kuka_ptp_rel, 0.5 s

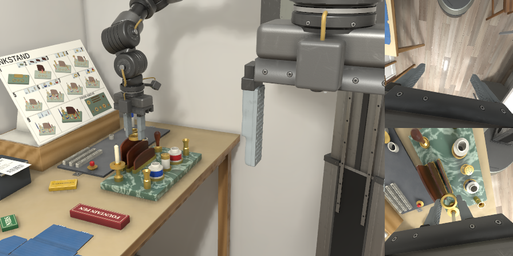R joints 54 74 -87 113 -64 -20 100, 333 -476 940, 0 0 -100, -39 92 0, 36. L joints 121 39 -127 85 -76 25 161, 569 395 1233, 0 0 -100, -50 87 -1, 110. Torso joints 920. Base. Camera 858 633 1398, -52 -79 -34, -83 55 -1

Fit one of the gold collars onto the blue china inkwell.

R: PTP_REL {A1 -5.35, A2 -8.13, A3 -2.04, A4 2.68, A5 2.32, A6 -9.38, A7 -3.75}
R: GRIP(30.1)
L: PTP_REL {A1 0.06, A2 0.04, A3 0.06, A4 0.21, A5 -0.03, A6 -0.06, A7 0.16}
